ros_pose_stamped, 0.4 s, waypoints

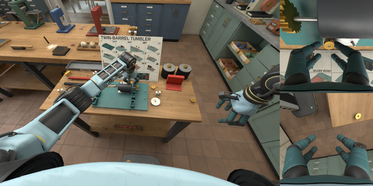R 330 -343 176, 0 0 -100, 98 -21 0, 52, tips 19 -34 131, 19 34 131, -19 34 131, -19 -34 131. L 621 102 41, 26 1 -96, -1 100 0, 30, tips 19 25 131, 19 -22 131, -19 -22 131, -19 21 131. Base. Camera 124 5 582, 58 5 -81, 8 -100 0
right_pose: {position: {x: 0.3305, y: -0.3427, z: 0.1756}, orientation: {x: 0.777, y: 0.630, z: 0.001, w: 0.001}}
right_gripper: {position: 0.0521}
right_thumb: {thumb_x: 0.0186, thumb_y: -0.0339, thumb_z: 0.1306}
right_index: {index_x: 0.0186, index_y: 0.0344, index_z: 0.1313}
right_middle: {middle_x: -0.0186, middle_y: 0.0342, middle_z: 0.1314}
right_ring: {ring_x: -0.0186, ring_y: -0.0338, ring_z: 0.1312}
left_pose: {position: {x: 0.6208, y: 0.1021, z: 0.0407}, orientation: {x: -0.006, y: 0.991, z: 0.002, w: 0.133}}
left_gripper: {position: 0.0303}
left_thumb: {thumb_x: 0.0190, thumb_y: 0.0247, thumb_z: 0.1314}
left_index: {index_x: 0.0186, index_y: -0.0218, index_z: 0.1306}
left_middle: {middle_x: -0.0186, middle_y: -0.0222, middle_z: 0.1308}
left_ring: {ring_x: -0.0186, ring_y: 0.0213, ring_z: 0.1307}
base: {forward: 0.0000, left: 0.0000, turn_left: 0.000}

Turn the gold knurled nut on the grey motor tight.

right_pose: {position: {x: 0.3319, y: -0.3432, z: 0.1748}, orientation: {x: 0.776, y: 0.630, z: 0.001, w: -0.001}}
right_gripper: {position: 0.0524}
right_thumb: {thumb_x: 0.0186, thumb_y: -0.0335, thumb_z: 0.1301}
right_index: {index_x: 0.0186, index_y: 0.0344, index_z: 0.1309}
right_middle: {middle_x: -0.0186, middle_y: 0.0341, middle_z: 0.1314}
right_ring: {ring_x: -0.0186, ring_y: -0.0337, ring_z: 0.1307}
left_pose: {position: {x: 0.6076, y: 0.1219, z: 0.0400}, orientation: {x: -0.004, y: 0.991, z: 0.001, w: 0.134}}
left_gripper: {position: 0.0273}
left_thumb: {thumb_x: 0.0186, thumb_y: 0.0219, thumb_z: 0.1308}
left_index: {index_x: 0.0186, index_y: -0.0217, index_z: 0.1311}
left_middle: {middle_x: -0.0186, middle_y: -0.0215, middle_z: 0.1306}
left_ring: {ring_x: -0.0186, ring_y: 0.0216, ring_z: 0.1305}
base: {forward: 0.0003, left: -0.0001, turn_left: -0.001}
